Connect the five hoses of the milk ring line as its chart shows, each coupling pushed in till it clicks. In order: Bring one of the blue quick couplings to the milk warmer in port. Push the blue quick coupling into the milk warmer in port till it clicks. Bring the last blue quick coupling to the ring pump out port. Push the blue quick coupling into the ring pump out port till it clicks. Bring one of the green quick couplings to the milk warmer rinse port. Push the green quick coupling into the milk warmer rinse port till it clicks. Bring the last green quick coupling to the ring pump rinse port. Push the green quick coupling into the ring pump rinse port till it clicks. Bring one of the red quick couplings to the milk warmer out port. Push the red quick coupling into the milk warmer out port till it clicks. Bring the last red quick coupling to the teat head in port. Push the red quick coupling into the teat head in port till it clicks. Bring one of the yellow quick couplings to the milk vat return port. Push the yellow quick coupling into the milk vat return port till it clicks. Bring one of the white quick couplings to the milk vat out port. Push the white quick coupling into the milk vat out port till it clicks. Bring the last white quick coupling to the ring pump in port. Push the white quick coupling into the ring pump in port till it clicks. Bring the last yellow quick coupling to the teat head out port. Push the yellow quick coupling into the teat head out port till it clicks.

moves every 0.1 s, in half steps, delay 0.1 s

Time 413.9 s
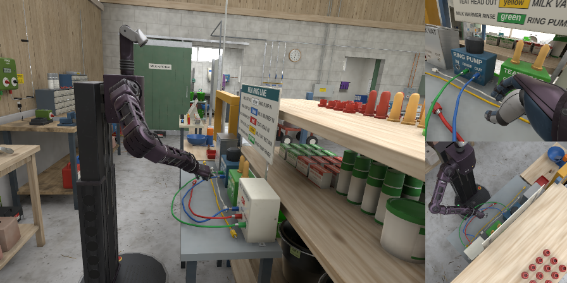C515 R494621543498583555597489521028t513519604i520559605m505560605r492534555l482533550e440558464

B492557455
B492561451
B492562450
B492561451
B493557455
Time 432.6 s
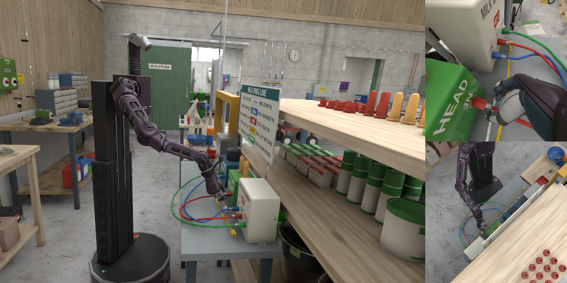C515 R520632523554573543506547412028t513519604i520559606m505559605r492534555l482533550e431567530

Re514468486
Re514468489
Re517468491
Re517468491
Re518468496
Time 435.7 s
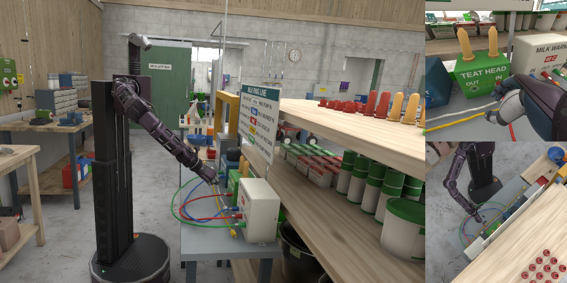C515 R506620534520578559589510456028t513519604i520559606m505559605r492534555l482533550e427540512

R497496523489464489500
R496498521490464490500
R496498524489464492500
R497498525489464492500
R496498524489464489500
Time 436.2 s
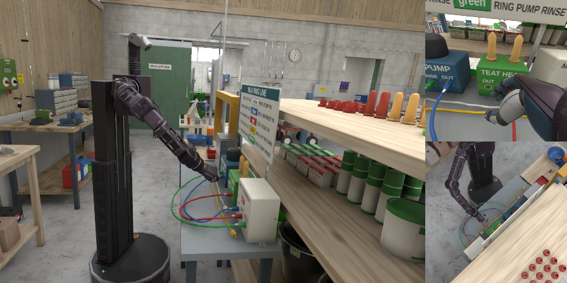C515 R505620539509583556599499486028t513519604i520559606m505559605r492534555l482533550e431538514

R497496523489464489500
R497496520491470492500e507506507
R497496517493476493500e504508504
R496498510496486496500e500508500
hold
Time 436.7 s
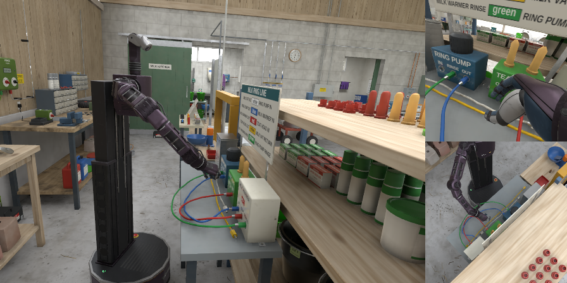C515 R504619543501587550599491514028t513519604i520559606m505559605r492534555l482533550e434538517

hold
R500498503
hold
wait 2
B498504500
B496512500
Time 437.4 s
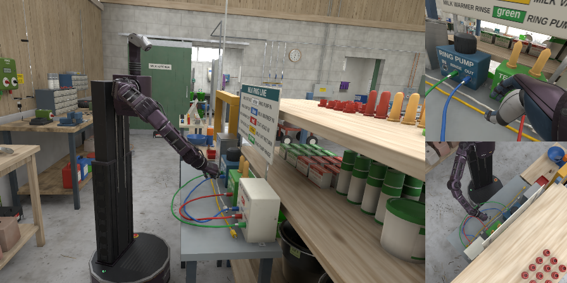C515 R504619544500587549598490516028t513519604i520559606m505559605r492534555l482533550e434539517

B493521500
B489530500
B486538500
B484544500
B482550500
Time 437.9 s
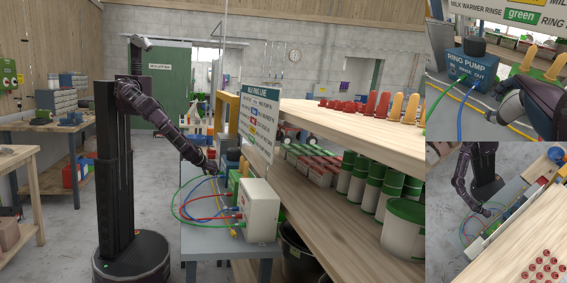C515 R503619557500587549598490516028t513519604i520559606m505559605r492534555l482533550e432539530

B479556500
B478559500
R497498506 B478561500
B477563500
B477564500
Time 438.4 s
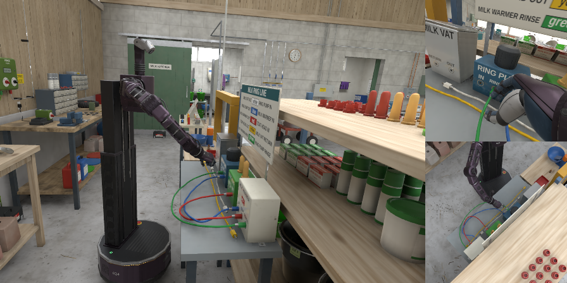C515 R498619590500587549598490516028t513519604i520559606m505559605r492534555l482533550e428539562

B477563500
B477563500
B478560500
B480555500
B482550500
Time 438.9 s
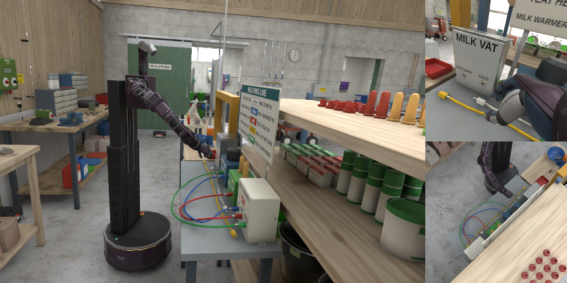C515 R493619626500587549598490516028t513519604i520559606m505559605r492534555l482533550e423539599

B484543500
B487536500
B490529500
B493521500
B495512500
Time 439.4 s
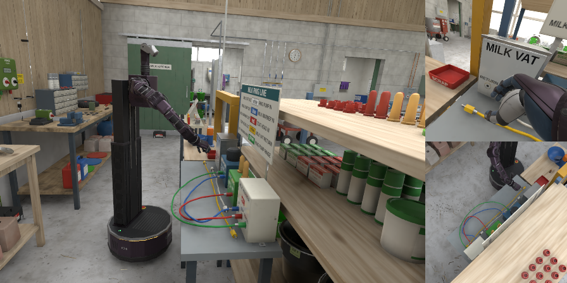C515 R490619650500587549598490516028t513519604i520559606m505559605r492534555l482533550e420539623

hold
hold
hold
hold
hold
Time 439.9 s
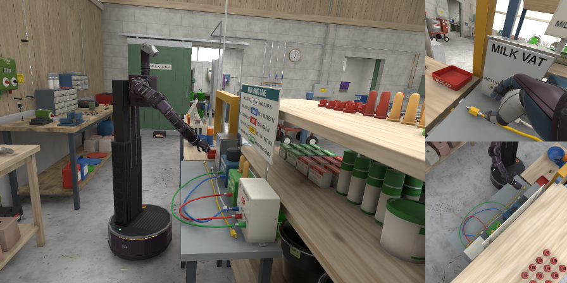C515 R490620652500587549598490516028t513519604i520559606m505559605r492534555l482533550e420539626

hold
hold
hold
R504528516
R510558530
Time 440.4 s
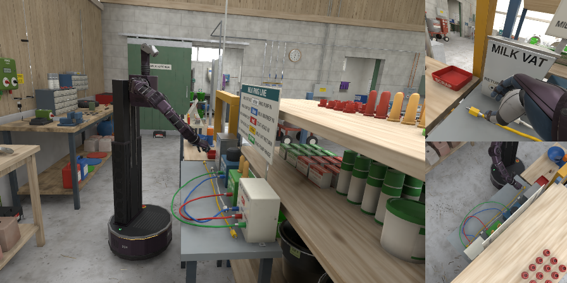C515 R490619653500587549598490516028t513519604i520559606m505559605r492534555l482533550e420539626

R512578539
R512578539
R507570538
R503558534
R500548528
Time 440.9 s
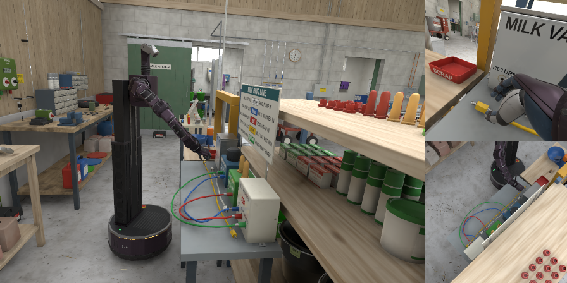C515 R493636661500587549598491517028t513519604i520559606m505559605r492534556l482533550e424554636

R500538523
R499522516
hold
Rt499500500
hold
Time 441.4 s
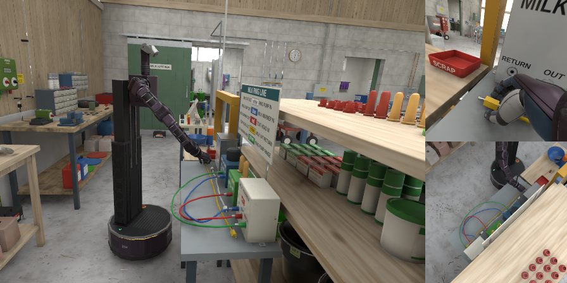C515 R493644665500587549598490516027t514520604i520559606m505559605r492534556l482533550e425561643

hold
Rt499504500i500494500m500495500
hold
Ri500494500
Rt499504500i500494500m500495500
Rt499504500i500494500m500495500
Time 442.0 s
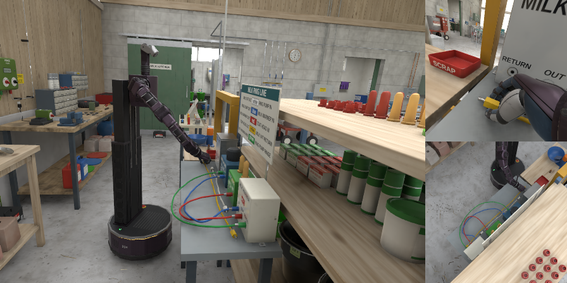C515 R493644665501587549598490516020t513523604i520554606m506556605r492534556l482533550e425561643

Rt499499500i500499499
Rm499495500
Rt500509498i499493498m499496499r500500499
R496504501t501519494i498488497m499493497r500500497l500500498
Rt502526490i497485495m499490495l501500498
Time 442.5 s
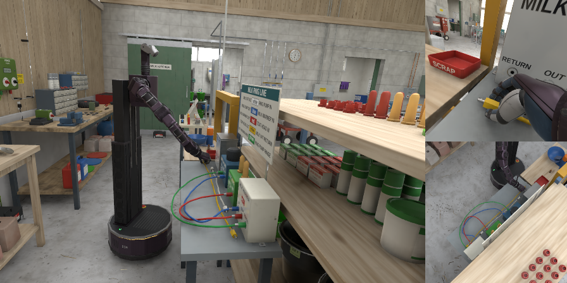C515 R493643665501587549598490516018t513522605i520551605m506553605r492534555l482533550e425561643

Rt503524491m499489495
Rr500500498l501501498
Rr500500498
Rr500500498l500500498
hold
Rr500500498l500500498
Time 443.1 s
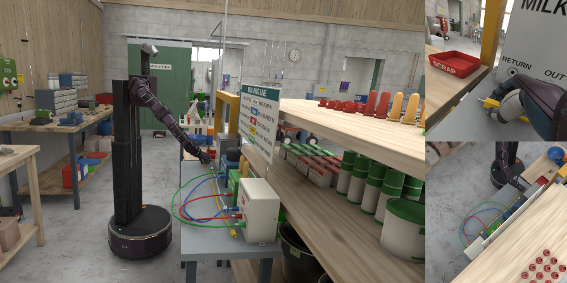C515 R493644665501587550598490516014t513525604i520551606m505553605r492534551l482533546e425561643

R497502500
R497500500
R492490509499502501500i498485494r500501498l500501498
R482470527499504501500
R473458541501510501500t502520493i498487495m500492497
R472460545504520504500t502518494i498489496m500493497r500501499l500501499
R475470534507530507500t502519493i498490496m500492496
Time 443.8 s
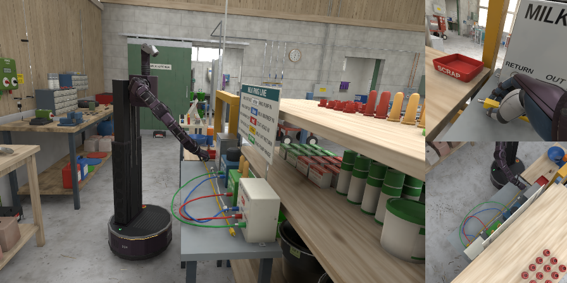C515 R490639669502587549599491513011t513526604i520548605m505552605r492535548l482534543e422556636

R483480517509536508500t503521492i498489496m500491496
R492488503510538510500t504522492m499490496r499501499
R494492497511538511500t503519493i497491496m499492496
R496494496511538511500t503515495i497492497m499493497
R496494493510538510500
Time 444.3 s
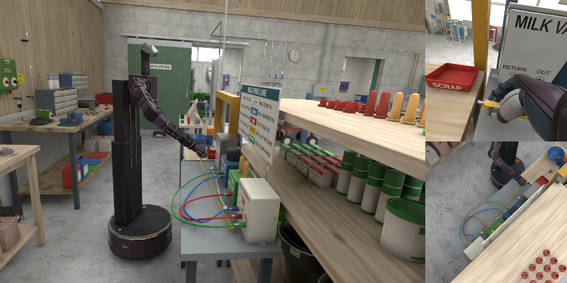C515 R487635673510584554599499483011t512526604i521547605m505552605r491536547l482535543e411560629

R497496492511538508500
R497496492511538508500
R497496492510538510500
R497496492510540510500
R497496492510538510500
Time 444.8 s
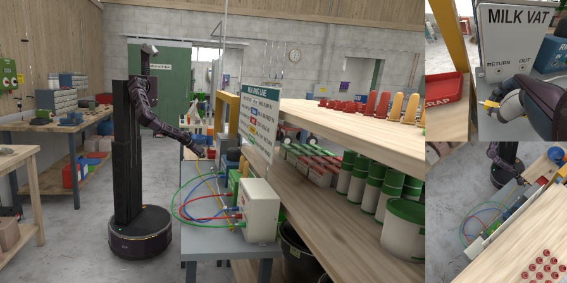C515 R487633671521580557588510453012t512526604i520548605m505553605r491536547l482535543e403567629

R497496492510538510500
R499496493510538510500
R499496493510538510500
R500496492511538511500e503508508
R501496493511538511500
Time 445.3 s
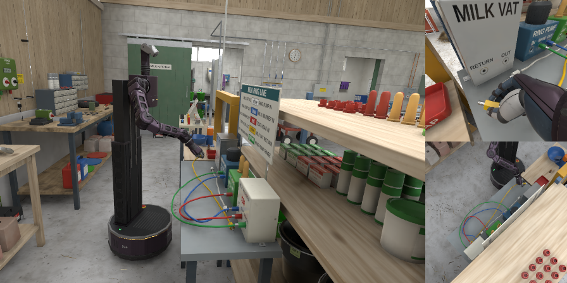C515 R487633668533577555566522428012t512526604i520548605m505553605r491536547l482535543e400572632

R501496493510538510500
R504496493509538511500
R506498491509538511500
R508498491511540511500
R511498491511540511500
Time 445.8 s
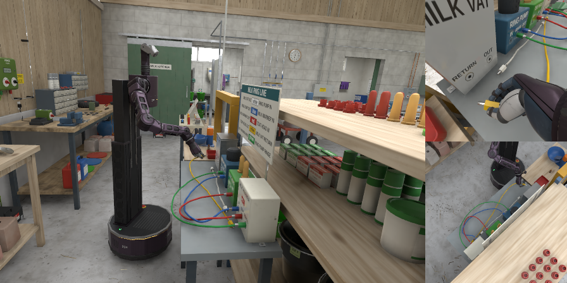C515 R488632665543576549537535414011t512526604i520548605m505553605r491536547l482535543e401574635

R515498493510538510500t505514496e526504520
R523498491510536510500
R528500494509534508500
R537500497506526508500
R545504502503516506500
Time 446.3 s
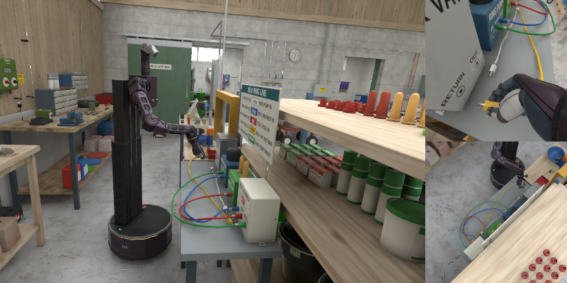C515 R493632662551575541506545411011t512526604i520547605m505553605r491536547l482535543e408576641

R541502504501508501500t504516494i498492496m500491496
Rt504518494i498491496m500490496
R504498501t504516495i499492497m500491497
Rt503514495m500492496
hold
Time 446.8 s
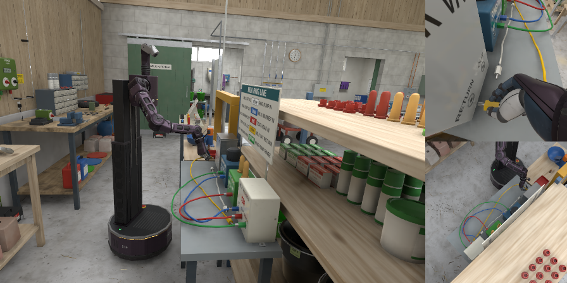C515 R500632662553576539498547412011t513527604i519547605m505553605r491536547l482535543e414576646

Rt503515495i498492497m500491496
Rt503515495i498493497m500492496
R500498503m499492497
R506494503499506496500
R511490503498510490500
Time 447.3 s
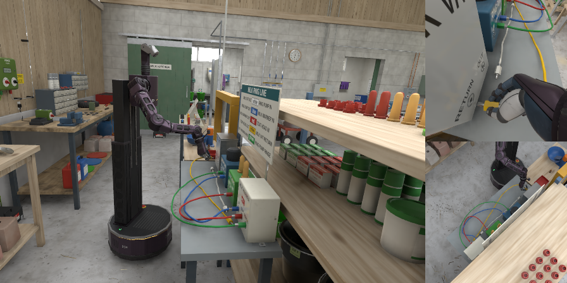C515 R500632662553576539498547412011t513526604i520546605m506553605r491536547l482535543e414576647

R513492501
R510496501500504497500
R511498503
R514500506499502501500
R516498507499504501500
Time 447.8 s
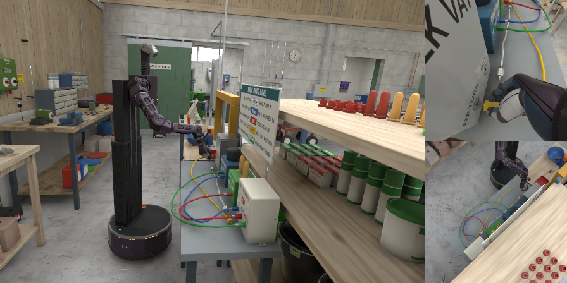C515 R503631662558574536495547412011t513526604i520546605m505553605r491536547l482535543e416576648

R514498506499506501500
R516496507500506503500
R517498508500504503500t506517494i498492497m500490495
R516500507t507519493i498491496m500489494
R510500507t507521492i498490496m500488494
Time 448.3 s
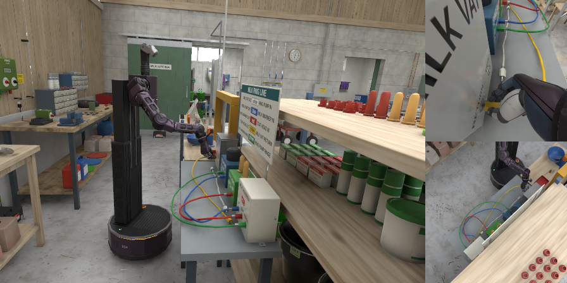C515 R507631663557575533491546412010t511527604i520546604m505553605r491536547l482535543e420575652

hold
hold
R504500504t503510497i499495498m500493497
R500500503t500499500i499500500m499500500
R487504502500490497500t500498500i500502500m500502500
R472508500500480497500t500496500i500504500m500504500e467502462
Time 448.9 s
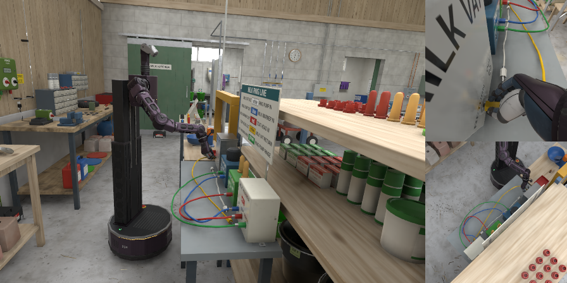C515 R507631663557575533491546412011t511527604i520546605m505554605r491536547l482535543e420575652

R460510500501476496500t500496500i500504500m500504500
R462506499503480497500m500502500
R476502502501488499500t500499500m500499500
Rm500499500
R500500503500498500500t501500500i500505500r500499503l500499503
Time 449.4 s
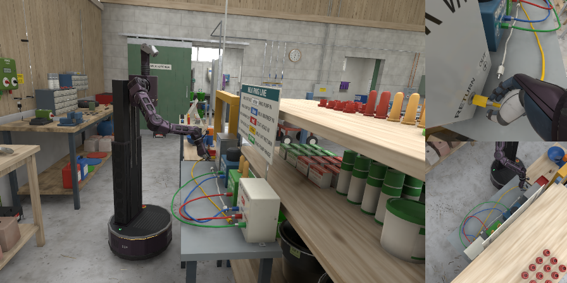C515 R500633663554573542505547412020t511522604i520552605m505558605r491536547l482535543e413576645

hold
hold
R497498500t501504501i500496501m500495500r500499507l501498506
R499500499500500497500i500496500
R499500499i500495500m500495500l501499504
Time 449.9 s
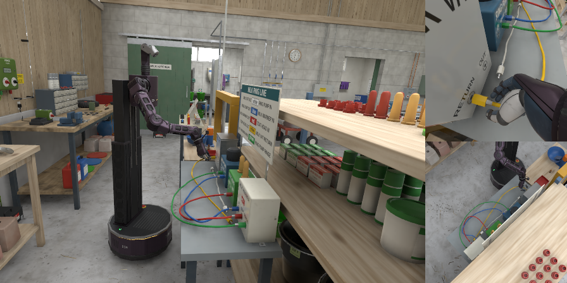C515 R500633663553573543506547412021t512523604i520556605m505557605r491535551l481534546e412576644

Rt500505500i500493500m500495500
Rt500505500i500495500m500495500
Rt500505500i500494500m500495500
Ri500498500m500494500
Rt500500499i500498499m500494499
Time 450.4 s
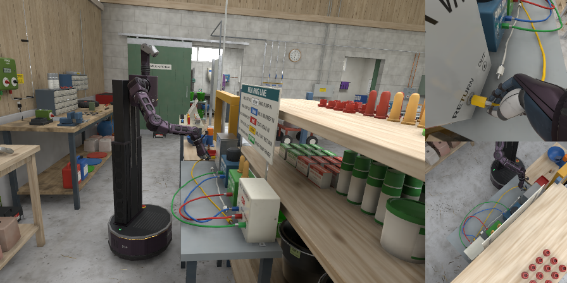C515 R500633662554573543507547412008t512528605i520548606m505549606r491534556l482533550e412576644

Rm500493499
Rm500493499
Rm500493499
R500498506t501512497i499496499m499495497r500500499
Rt504529488i497488495m498488492r500500498l500500498
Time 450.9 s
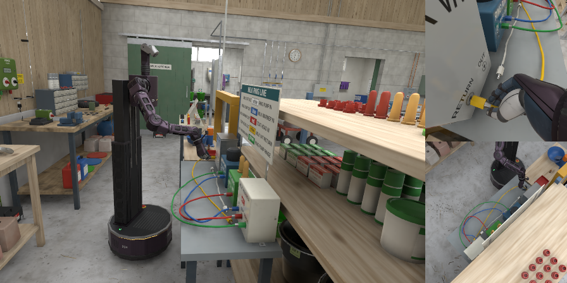C515 R500633662554573543507547412007t512525605i520546605m506543606r491534556l482533550e412576644

Rt507543475i496481490m498481486
Rt506539478i496483491m498481487r500500498l501500498
Rr500500498l501501498
Rt506536480i497484492m498481488r500500498
Rt505532484i497487494m499483490r500500498l500500498
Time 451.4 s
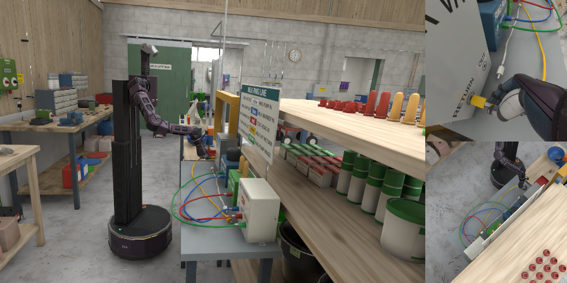C515 R500633662554572543507547412003t512528604i520543604m505545606r491534553l482533548e412576644

R503500503t504527488i497490496m499485492r500500498l500500498
R504500501t503522492i500492497m499488494r500501498
R509498503t502516495i503494498m500491496r500501499
R516496504t502511497i501497499m500493497r500500501l500500501
R521496507
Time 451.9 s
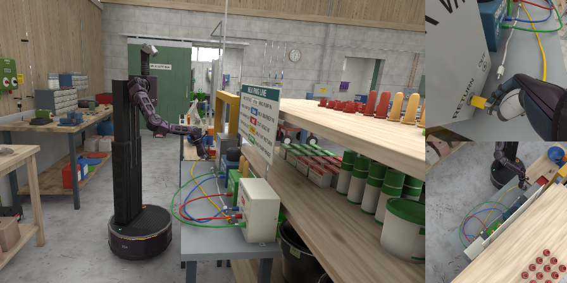C515 R500633662554573543507547412004t512527605i519544605m505545606r492535550l482533546e412576645

R527496510
R531496511
R535496512t502513497i500496499r500500501l501500501
R533498512t502514496m500492497
R537496517501500499500t503516495i500495498m500492496
